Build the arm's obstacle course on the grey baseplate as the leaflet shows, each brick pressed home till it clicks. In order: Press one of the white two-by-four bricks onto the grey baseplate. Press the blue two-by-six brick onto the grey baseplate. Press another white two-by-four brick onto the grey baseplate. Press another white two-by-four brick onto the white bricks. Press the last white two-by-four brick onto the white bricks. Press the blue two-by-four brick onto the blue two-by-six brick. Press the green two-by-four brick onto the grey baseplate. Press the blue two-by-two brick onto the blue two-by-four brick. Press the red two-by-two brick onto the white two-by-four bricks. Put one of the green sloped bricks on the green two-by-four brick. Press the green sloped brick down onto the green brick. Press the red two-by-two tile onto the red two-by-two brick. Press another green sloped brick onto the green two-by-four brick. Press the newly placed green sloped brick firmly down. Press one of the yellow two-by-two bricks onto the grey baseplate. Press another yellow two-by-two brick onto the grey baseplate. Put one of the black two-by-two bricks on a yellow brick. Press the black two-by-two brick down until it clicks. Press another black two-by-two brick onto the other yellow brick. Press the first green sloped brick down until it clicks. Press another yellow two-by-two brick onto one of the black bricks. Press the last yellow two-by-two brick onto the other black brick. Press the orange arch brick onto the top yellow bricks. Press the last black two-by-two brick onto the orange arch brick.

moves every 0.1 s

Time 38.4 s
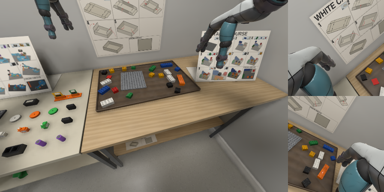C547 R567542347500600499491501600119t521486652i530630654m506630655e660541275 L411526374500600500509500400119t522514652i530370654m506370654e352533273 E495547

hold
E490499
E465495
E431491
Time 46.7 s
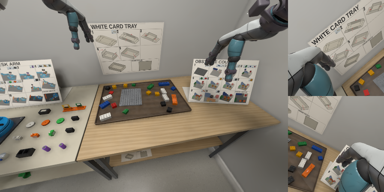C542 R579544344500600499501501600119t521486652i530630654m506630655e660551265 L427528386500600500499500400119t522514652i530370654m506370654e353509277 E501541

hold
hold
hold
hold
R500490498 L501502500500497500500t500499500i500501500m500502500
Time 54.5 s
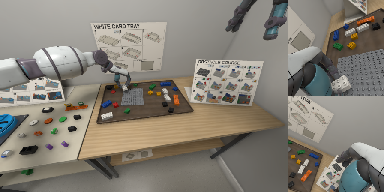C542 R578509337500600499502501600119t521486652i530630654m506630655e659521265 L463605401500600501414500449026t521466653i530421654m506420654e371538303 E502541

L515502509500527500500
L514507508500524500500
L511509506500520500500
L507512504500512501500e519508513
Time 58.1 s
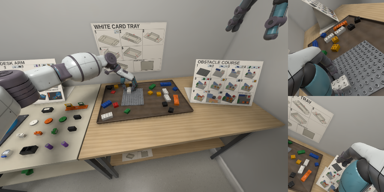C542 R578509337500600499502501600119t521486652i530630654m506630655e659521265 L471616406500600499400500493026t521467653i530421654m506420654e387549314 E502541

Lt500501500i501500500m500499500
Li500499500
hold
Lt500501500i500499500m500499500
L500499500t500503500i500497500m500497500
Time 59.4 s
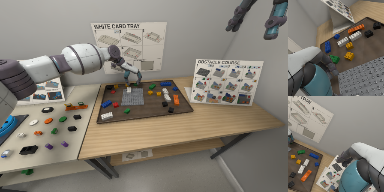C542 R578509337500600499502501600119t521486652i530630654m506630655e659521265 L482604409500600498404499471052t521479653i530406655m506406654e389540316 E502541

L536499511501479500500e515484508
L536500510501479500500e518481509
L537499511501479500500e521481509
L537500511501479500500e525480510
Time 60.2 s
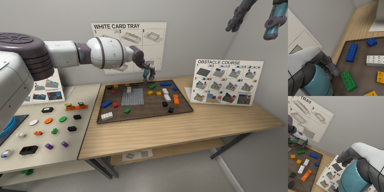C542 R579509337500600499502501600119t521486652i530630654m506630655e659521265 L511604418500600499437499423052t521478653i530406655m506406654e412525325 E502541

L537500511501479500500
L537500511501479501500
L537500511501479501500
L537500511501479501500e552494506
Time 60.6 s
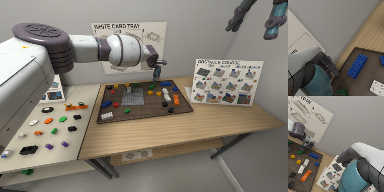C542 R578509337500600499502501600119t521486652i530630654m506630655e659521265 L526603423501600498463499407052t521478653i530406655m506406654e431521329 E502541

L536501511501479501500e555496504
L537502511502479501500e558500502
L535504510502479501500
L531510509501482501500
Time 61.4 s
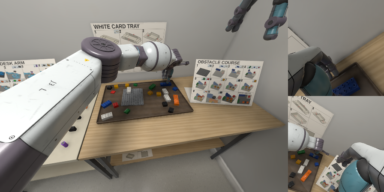C542 R578509337500600499502501600119t521486652i530630654m506630655e659521264 L550610430500600500511500401052t521478653i530406655m506406654e466531330 E502541

hold
L500500500
L500500500500499500500
hold
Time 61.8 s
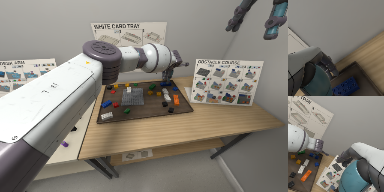C542 R578509337500600499502501600119t521486652i530630654m506630655e659521265 L550611431500600500512500401052t521478653i530406655m506406654e466533330 E502541

hold
L501507498t500498500i500501500m500501500e498508500
L502514496t500494500i500505500m500505500e498517501
L502517497500499500500e499519500
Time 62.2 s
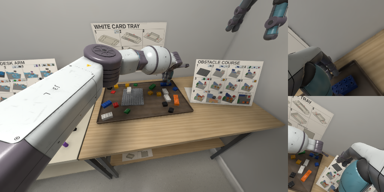C542 R578509337500600499502501600119t521486652i530630654m506630655e659521265 L551614430500600500512500401048t521476653i530408655m506408654e466536330 E502541

L501512500t500495500i500505500m500505500e501514500
L500507500t500496500i500505500m500505500e499512500
L500503500t500496500i500505500m500505500e499508500
Lt500496500i500505500m500505500e499506500
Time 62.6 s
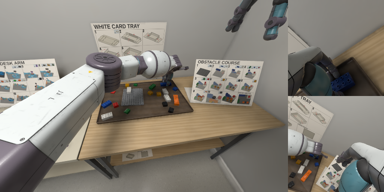C542 R579509337500600499502501600119t521486652i530630654m506630655e659521265 L551618429500600500513500401035t521470653i530415655m506414654e466541330 E502541

L500500500t500496500i500505500m500505500
Lt500496500i500505500m500505500
Lt500501500i500505500m500505500
Lt500495499i500503499m500501499
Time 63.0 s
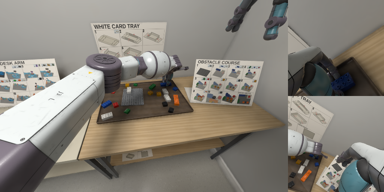C542 R579509337500600499502501600119t521486652i530630654m506630655e659521265 L551618429500600500513500401029t521469654i530419655m506419655e465542330 E502541

L500499500t501483496i499508497m500503498
L500491500t502473492i499513495m500505497e497500500
L498482499500501500500t503473492i499515495m501507497e491500501
L491473495500505500500i500517495m501509497
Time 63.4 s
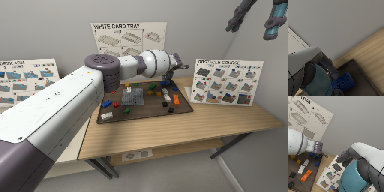C542 R578509337500600499502501600119t521486652i530630654m506630655e659521264 L551614429500600500513500401026t521465653i529419654m506419654e464542330 E502541

L484469490500509500500
L473474485500514500500
L467485480499517500500
L463493478499519499500e435494497
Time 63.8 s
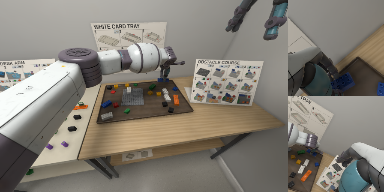C542 R579509337500600499502501600119t521486652i530630654m506630655e659521265 L541604423499600501494501400026t521466653i530420654m506419654e443537332 E502541

L463498477499520499500e438495494
L463501477498520500500e441498490
L463501477498520500500e445501488
L463501478498520500500e446503485
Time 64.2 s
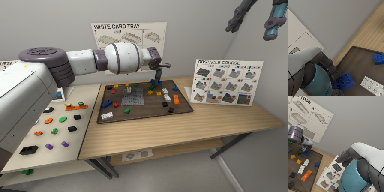C542 R578509337500600499502501600119t521486652i530630654m506630655e659521264 L525603414500600501466501406026t521466653i530420654m506419654e418536328 E502541

L463501478498520499500e451504485
L463501478499520499500e453504483
L463501478499520500500e455504481
L463501477499520500500e459505481
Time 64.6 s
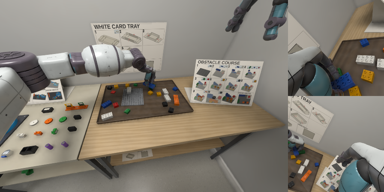C542 R578509337500600499502501600119t521486652i530630654m506630655e660521264 L510603404500600501440501420026t521466653i530420654m506419654e398537320 E502541

L464501477498520500500e460506479
L463500478498520500500e463506479
L463501478498520499500e466508479
L464501478499520499500e470509480
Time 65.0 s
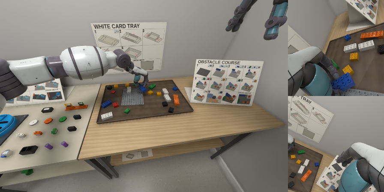C542 R579509337500600499502501600119t521486652i530630654m506630655e659521265 L494603394500600501419501441026t521466653i530420654m506419654e382539311 E502541

L463501478499520500500e471509479
L463501477498520500500e474508480
L463502477498520500500
L464503479499520500500
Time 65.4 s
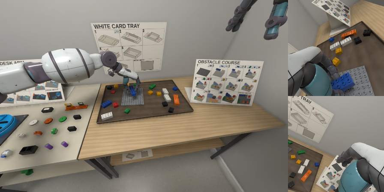C542 R578509337500600499502501600119t521486652i530630654m506630655e659521265 L481603386500600501407501463026t521466653i530420654m506419654e370543302 E502541

L465506479499519500500
L470512481498516500500
L477517485498513501500
L486520492498508501500e497506496
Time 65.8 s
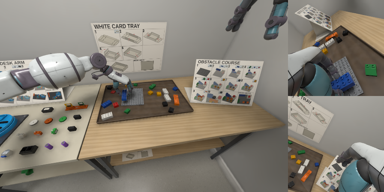C542 R578509337500600499502501600119t521486652i530630654m506630655e660521265 L467606378501600501401501488026t521466653i530420654m506419654e363548295 E502541

L495519497
L499512499499501500500
hold
hold
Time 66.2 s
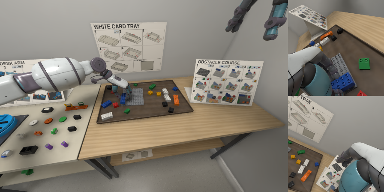C542 R579509337500600499502501600119t521486652i530630654m506630655e659521264 L465612376500600500400500493026t521466653i530420654m506419654e363549295 E502541

hold
L500503501
L500507501500499500500
L500508500
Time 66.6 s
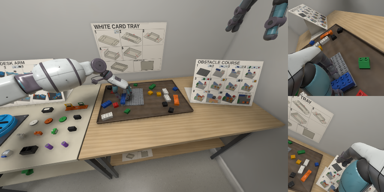C542 R578509337500600499502501600119t521486652i530630654m506630655e659521264 L465614376500600500400500492026t521466653i530420654m506419654e363550295 E502541

L500506500
L500503501
L501502502
L500501501
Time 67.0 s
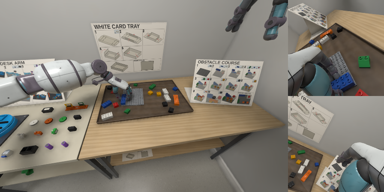C542 R578509337500600499502501600119t521486652i530630654m506630655e659521265 L465615377501600500400500492026t522466653i530420654m506419654e364551295 E502541

L498501500
L498501498
hold
L501501498
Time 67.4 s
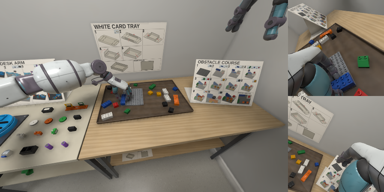C542 R578509337500600499502501600119t521486652i530630654m506630655e659521265 L464615376501600500400500492026t522466653i530420654m506419654e363551295 E502541

L502501499
L502501500
L502502501
L501507501
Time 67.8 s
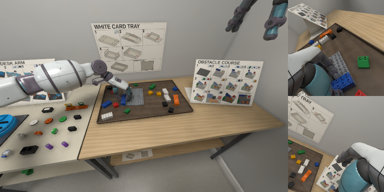C542 R579509337500600499502501600119t521486652i530630654m506630655e659521265 L465616376500600500400500492026t522466653i530420654m506419654e364551295 E502541

L499512501
L499516501
L499519501
L499519501499500500500e500505499
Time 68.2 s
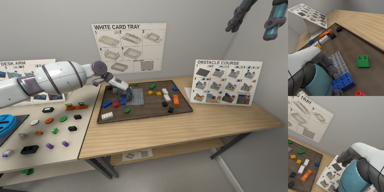C542 R578509337500600499502501600119t521486652i530630654m506630655e659521266 L465617377501600501400501492025t522466653i530421654m506420653e364552296 E502541

Le500502500
L499508501
L499502501
L499501501
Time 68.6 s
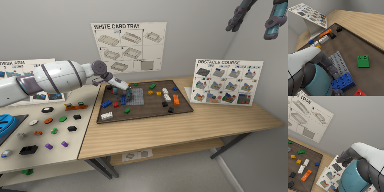C542 R578509337500600499502501600119t521486652i530630654m506630655e659521265 L465616376501600500400501492026t522466653i530420654m506420654e363551295 E502541

hold
hold
L499501500t502480494i499512496m500506498
L499500500t500493499i500504499m500502500
Lt500501500i501500500m500499500
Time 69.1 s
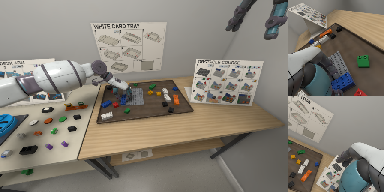C542 R578509337500600499502501600119t521486652i530630654m506630655e659521265 L465616376501600500400501492027t522466653i530420654m506419654e363551295 E502541

Li500499500
hold
Lt500501500i500499500m500499500
L500499500t500503500i500497500m500497500
L500497500t500507500i500492500m500492500
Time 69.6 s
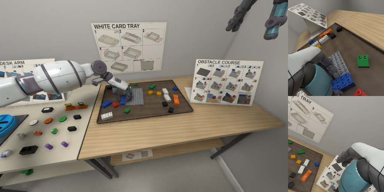C542 R578509337500600499502501600119t521486652i530630654m506630655e659521265 L465616376501600499400501492032t521469653i530417654m506417654e363551295 E502541

L500491499t500509500i500489500m500490500
L498485496500499500500t500510500i500489500m500489500
L494483488500496500500t500510500i500489500m500489500
L488484479500494500500t500511500i500489500m500489500e480490479
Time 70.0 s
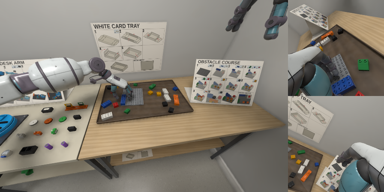C542 R578509337500600499502501600119t521486652i530630654m506630655e659521264 L464612375501600500400501491053t521479653i530405655m506405654e361549293 E502541

L484488470500492500500t500509500i500491500m500491500e474488471
L481491465500491500500e471490465
L479496462500490500500e471492462
L479498462500489500500
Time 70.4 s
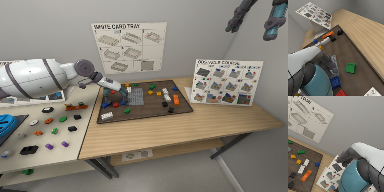C542 R579509337500600499502501600119t521486652i530630654m506630655e659521265 L456607360500600501403500477074t521489653i530395655m506395654e349545278 E502541

L480501463499489500500
L481503465499491500500
L484506470499492500500
L487508476500493500500
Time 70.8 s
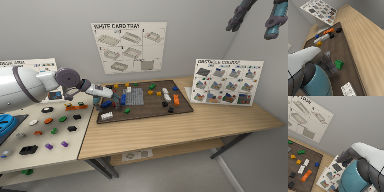C542 R579509337500600499502501600119t521486652i530630654m506630655e659521265 L448608345500600500407500463074t521489653i530395655m506395654e340543262 E502541

L491510484500496500500
L495511491499498500500
L498507497
hold
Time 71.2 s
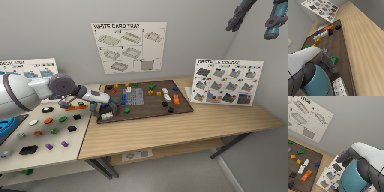C542 R579509337500600499502501600119t521486652i530630654m506630655e659521265 L445611340500600500409500458074t521489653i530395655m506395654e337544256 E502541

L500500500
hold
L500501500t500499500i500501500m500501500
L499507501
L499514501
